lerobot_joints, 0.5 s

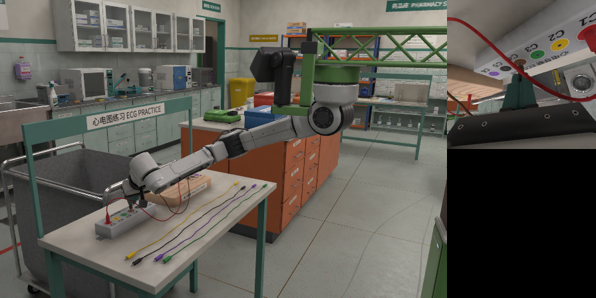R joints 18 68 -98 79 30 -87 102, 1003 110 93, 53 -36 -77, 54 84 -2, 5. Torso joints 445. Base. Camera 245 1114 625, 35 -90 -26, -93 -37 1
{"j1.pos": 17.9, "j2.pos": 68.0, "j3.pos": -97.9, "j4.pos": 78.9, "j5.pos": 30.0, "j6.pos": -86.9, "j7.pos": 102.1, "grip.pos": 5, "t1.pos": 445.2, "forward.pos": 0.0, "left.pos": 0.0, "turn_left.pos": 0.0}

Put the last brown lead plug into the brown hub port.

{"j1.pos": 17.7, "j2.pos": 67.9, "j3.pos": -98.0, "j4.pos": 78.5, "j5.pos": 30.0, "j6.pos": -86.8, "j7.pos": 102.1, "grip.pos": 0, "t1.pos": 445.1, "forward.pos": 0.0, "left.pos": -0.1, "turn_left.pos": 0.0}
